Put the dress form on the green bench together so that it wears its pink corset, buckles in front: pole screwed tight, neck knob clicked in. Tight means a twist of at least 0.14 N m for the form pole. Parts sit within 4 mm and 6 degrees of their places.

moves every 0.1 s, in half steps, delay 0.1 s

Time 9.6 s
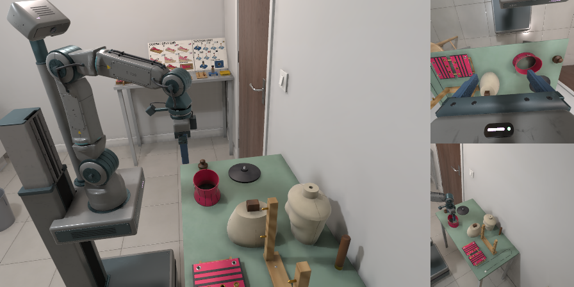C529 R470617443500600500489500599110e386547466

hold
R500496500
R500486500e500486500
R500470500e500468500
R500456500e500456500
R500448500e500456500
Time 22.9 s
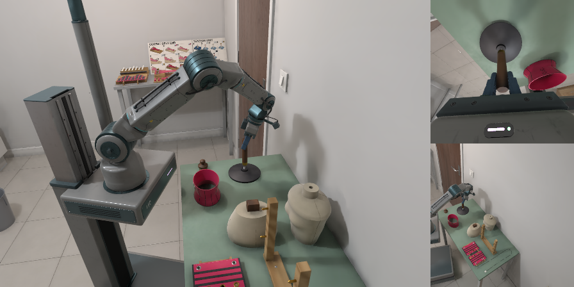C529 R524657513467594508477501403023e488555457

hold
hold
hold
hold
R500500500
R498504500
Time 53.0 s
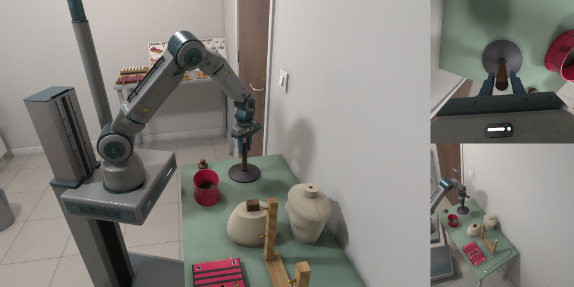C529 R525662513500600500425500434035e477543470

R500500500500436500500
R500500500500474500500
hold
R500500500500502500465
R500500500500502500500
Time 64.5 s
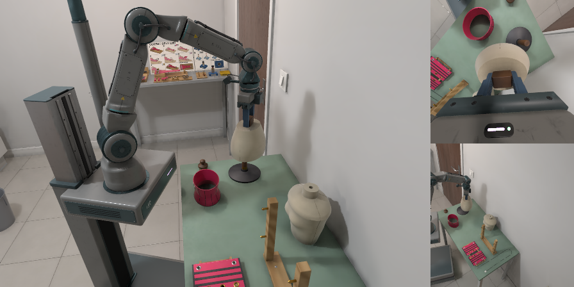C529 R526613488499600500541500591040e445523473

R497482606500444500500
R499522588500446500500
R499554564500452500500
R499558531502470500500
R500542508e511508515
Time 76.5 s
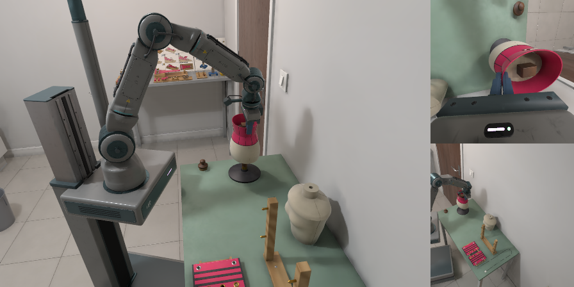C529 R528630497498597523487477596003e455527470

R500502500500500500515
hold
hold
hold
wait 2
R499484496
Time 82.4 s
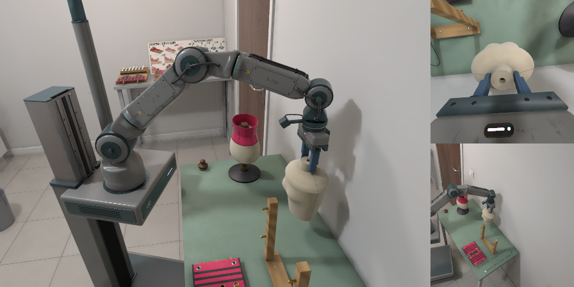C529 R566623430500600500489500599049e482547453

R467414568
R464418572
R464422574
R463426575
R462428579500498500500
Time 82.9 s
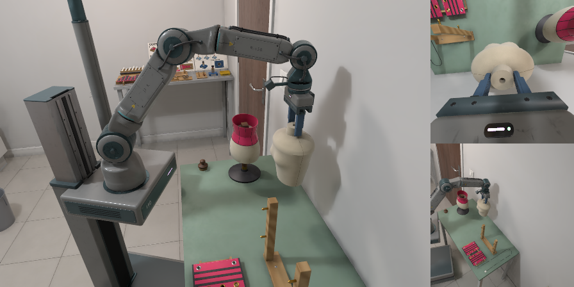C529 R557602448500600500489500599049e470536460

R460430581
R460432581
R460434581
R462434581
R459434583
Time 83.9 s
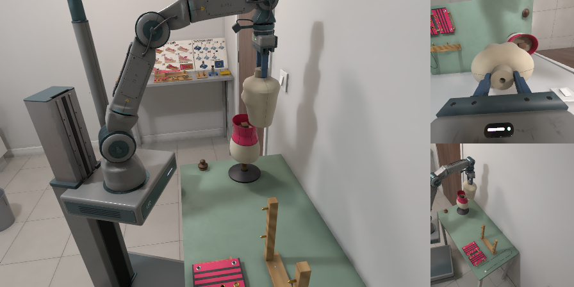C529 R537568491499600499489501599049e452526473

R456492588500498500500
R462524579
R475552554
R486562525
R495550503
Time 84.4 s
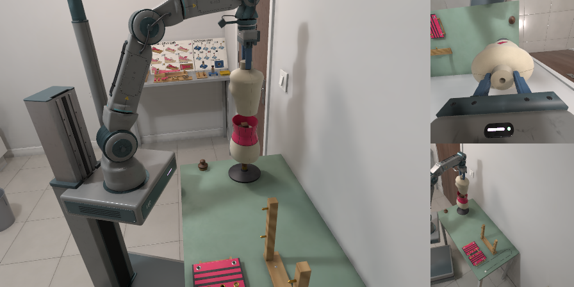C529 R526570513500600499488501599049e446525478

R499530498
R500512500
R500502500
hold
hold
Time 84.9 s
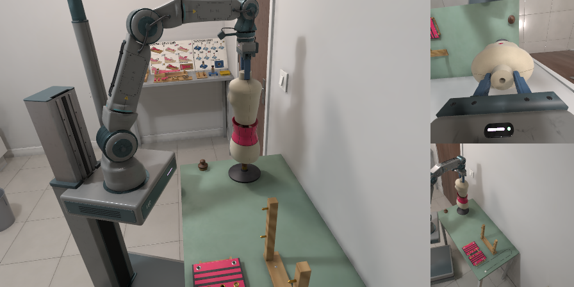C529 R526578513500600499488501599049e445524478

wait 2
R499500498500498500500
R499504498
R498506500
R500508500
R500508500
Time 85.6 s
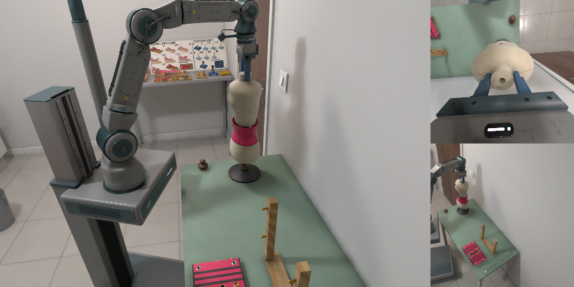C529 R526580513499600499487501599049e445524478

R499508498
R498508500
R498508500
R500508500
R500506500
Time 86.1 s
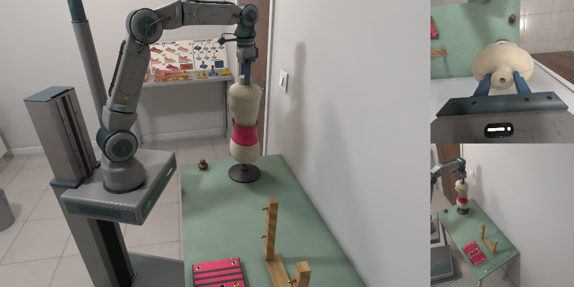C529 R526583513500600499487501599049e445524478

R498508500
R498508500
R499508498
R500508498
R500508500
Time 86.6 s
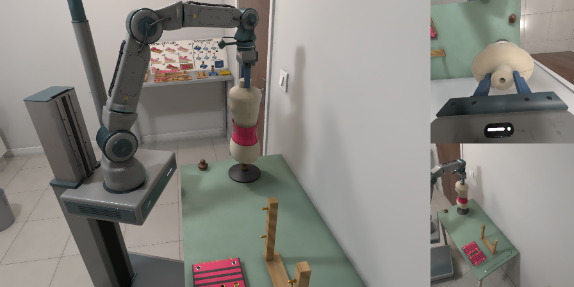C529 R526586513499600499487501599049e445524478

R500508500
R498508500
R498508500
R498506500
R500508500
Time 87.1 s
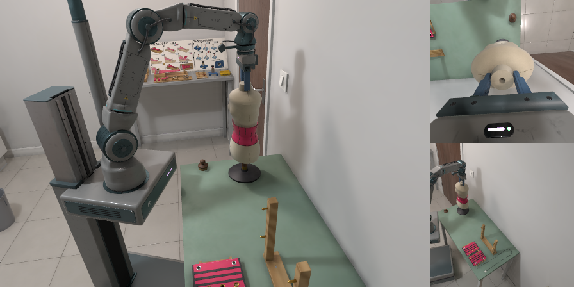C529 R526589513500600499487501599049e445524478

R500508498
R500508498
hold
R498502500
hold
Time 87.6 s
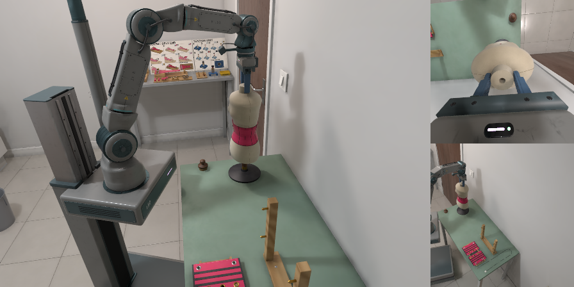C529 R526591513499600500487500599049e446525478

hold
R500496500
hold
hold
hold
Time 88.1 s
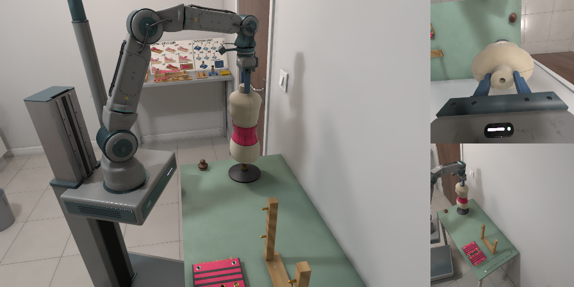C529 R526591513499600499487501599049e445525478

R500496498500500500517
R500500500
hold
hold
hold
hold
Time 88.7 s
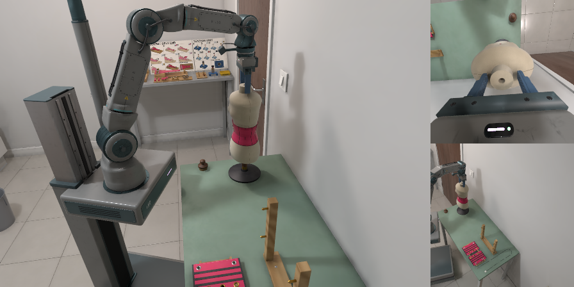C529 R526591513499600499487501599066e446525478

hold
R500488498
R496470499
R483446504500496500500
R463436509500494500500
R436466517500492500500
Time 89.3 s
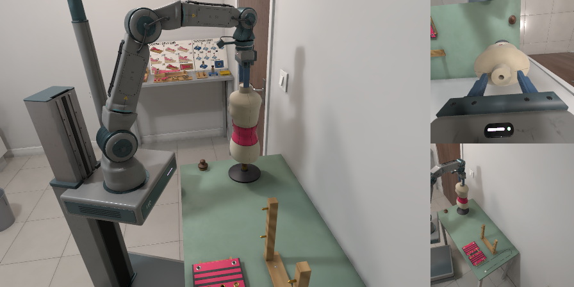C529 R524584514499600499485501599066e444524477

R414512522500492500500
R408546525500492500500
R412558524502490500486
R419568520501490502500
R423574518500492502500
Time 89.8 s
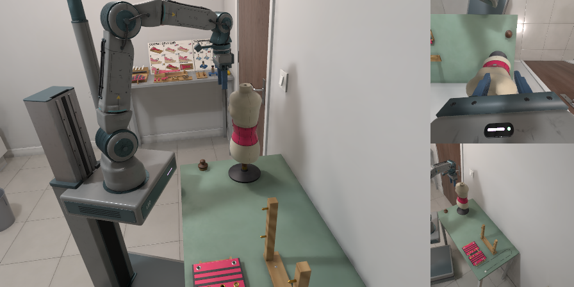C529 R500592520499600500477500597052e429518471

R432582518500492500500
R439586516500492500500
R448592512500492500500
R456598512500490500500
R462602511502490500500
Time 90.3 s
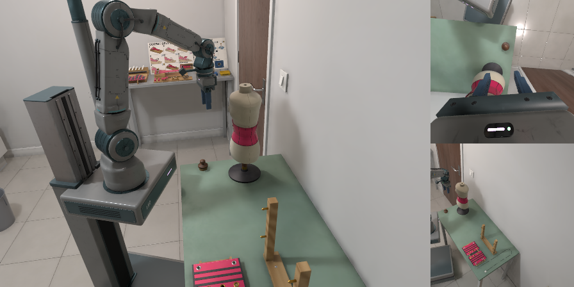C529 R486613524500600499470500596052e426518470

R469602509502492500500
R476604506500492500500
R480606505500492500500
R485606504502492500500
R491606502502492500500e546528558
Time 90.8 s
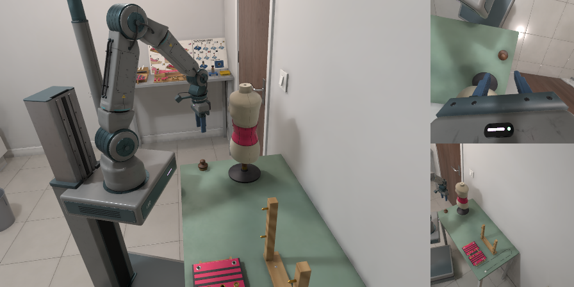C529 R478641526499600500463500593052e433521479

R496608501500492500500e550536564
R498608501500490500500
R498602500500492500500
R500590498500492498500
R500568500
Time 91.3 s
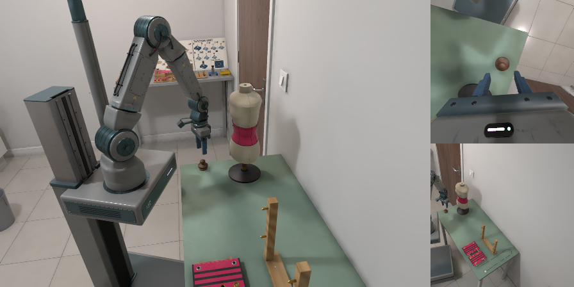C529 R477669526499600500456500590052e447531494

R500542502
R500518500
R500506500
hold
hold
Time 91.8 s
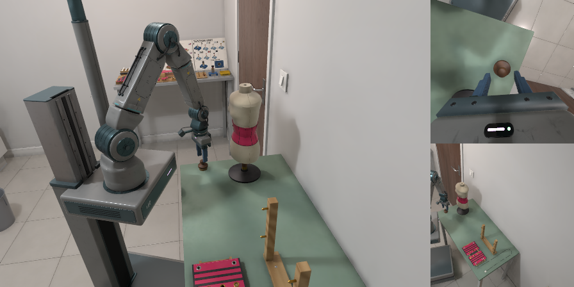C529 R477677526500600500455500589052e453537501

R500508498
R499520498502502500500
R500532500
R500534500
R500528502
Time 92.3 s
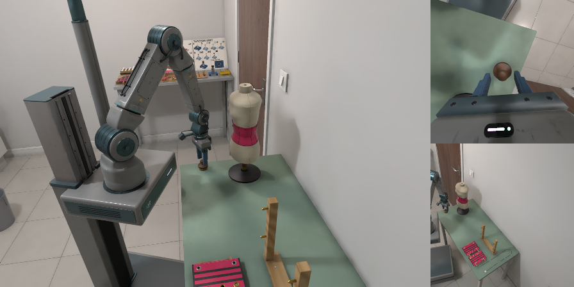C529 R477682526499600501456499590052e456540502

R500516500
R500506500
hold
hold
R500500500500500500460
R500500500500500500460
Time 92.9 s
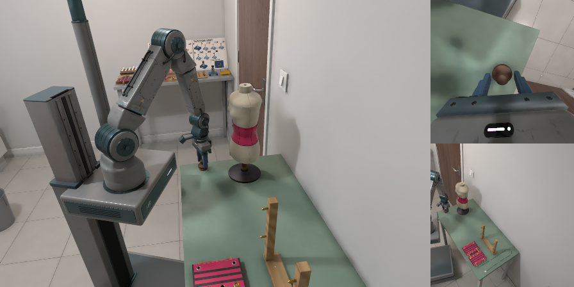C529 R477685526500600501455499590052e458543505

R500500500500500500463
hold
hold
hold
R498484500
R498464500
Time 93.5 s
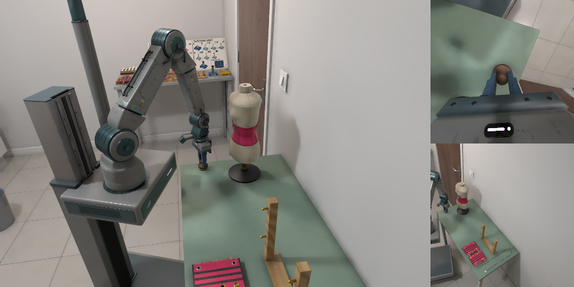C529 R477685526500600501455499590024e458543505

R500434498
R500412498
R500396498
R500392498
R504392499
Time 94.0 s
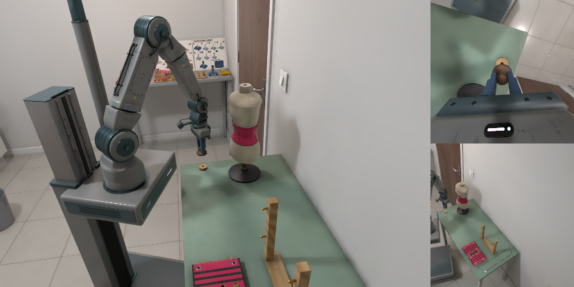C529 R477664526500600501455499590024e448531494

R509392498
R513392497
R516392494
R520392493
R524394494
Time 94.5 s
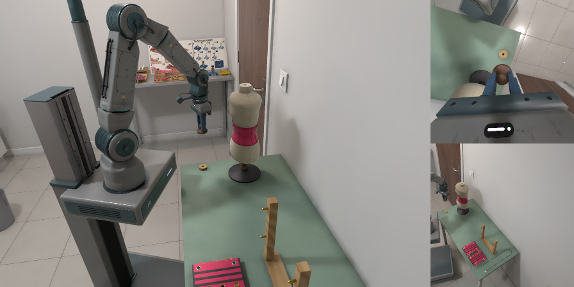C529 R480635525500600501455499589024e433521478

R531396493
R535398492
R540400489
R544402488
R551406486
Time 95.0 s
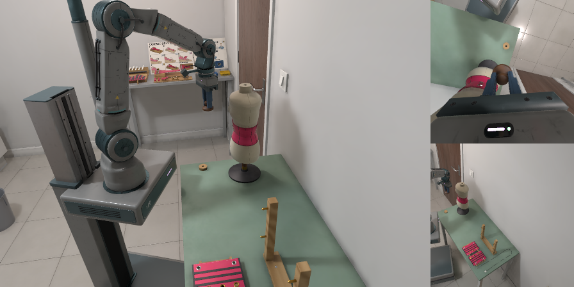C529 R489608523499600501455499589024e426518470

R555408485
R561412484
R566414483
R570418482
R573422481
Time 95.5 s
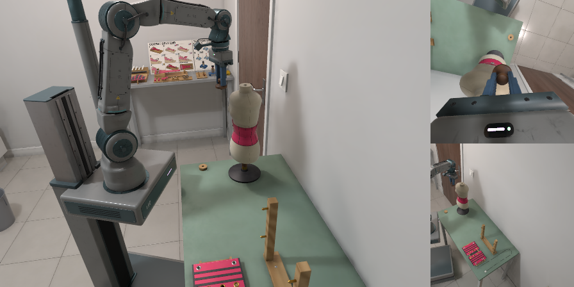C529 R505584519499600501455499589024e430519470

R579428480
R581442479
R572488483
R555532487e537516519
R531548493
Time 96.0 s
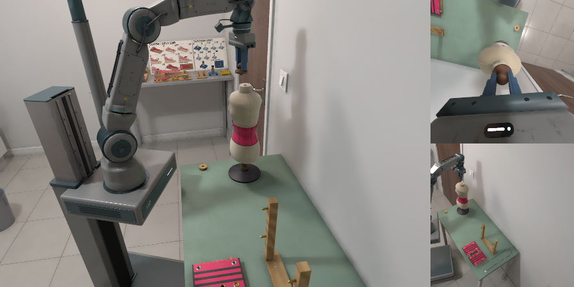C529 R524572514499600501455499589024e444523475

R511538498
R500522498
hold
hold
hold
R500502500
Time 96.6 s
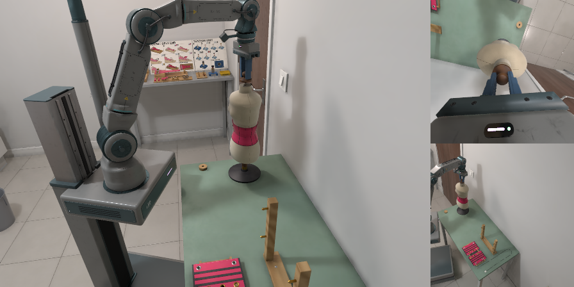C529 R526579513499600501455499589024e446524476

R500506500
R500508502
R500510502
R498512500
R499512498
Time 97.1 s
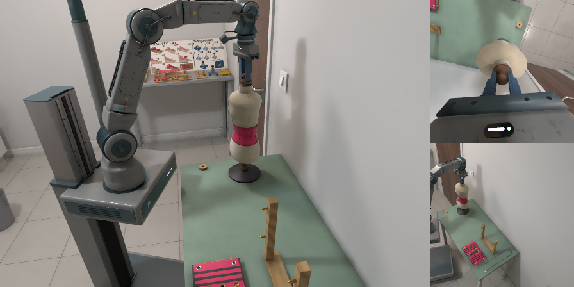C529 R526581513499600501455499589024e446524476

R500510498
R500508500
R500506500
hold
hold
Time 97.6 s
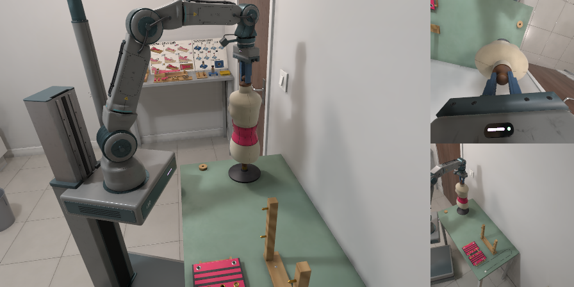C529 R526583513500600501455499589024e446524476

R500508500
R500514500
R500518500
R501524502
R501524502
hold
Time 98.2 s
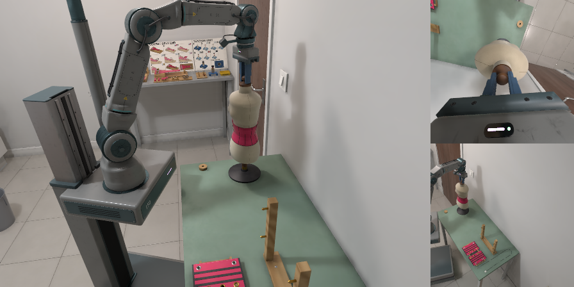C529 R526583513500600501455499589024e445524476

hold
R502510500
R502500500
R502496500
hold
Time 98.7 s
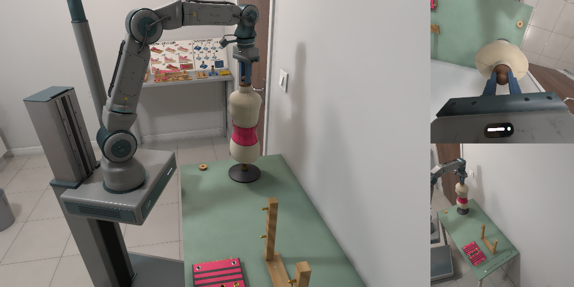C529 R526583513500600501455499589024e446524476

hold
R498496500500500500522
hold
hold
hold
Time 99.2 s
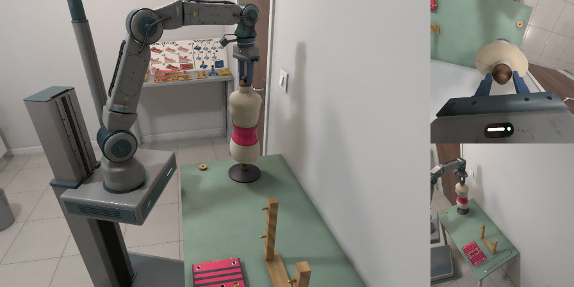C529 R526583513500600501455499589046e446524476

hold
hold
hold
R500488500
R499472498
R493446496
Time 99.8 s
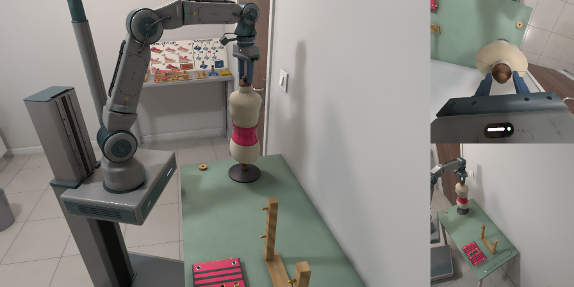C529 R526581513499600501455499589046e446524476

R483430492
R462434480
R440452469
R426470464
R426484464
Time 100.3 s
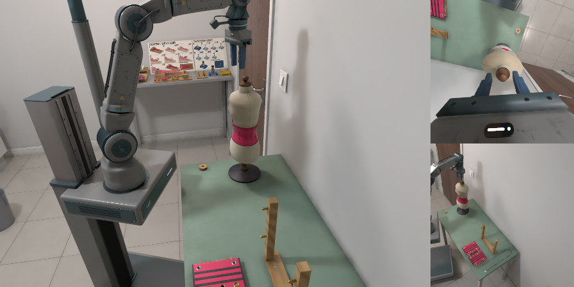C529 R517567509500600501455499589046e439521472

R445496472
R463500483
R483500492
hold
hold
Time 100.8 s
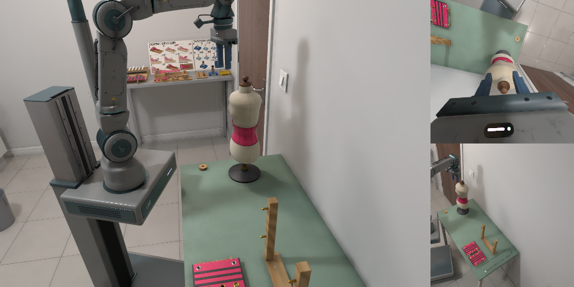C529 R506565503500600501455499589046e427517465

hold
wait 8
R498500500
hold
hold
hold
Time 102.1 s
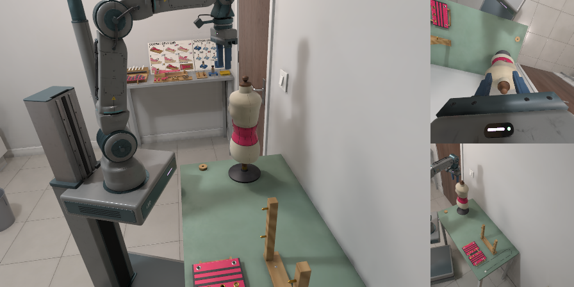C529 R506565503500600501455499589046e427517465

done
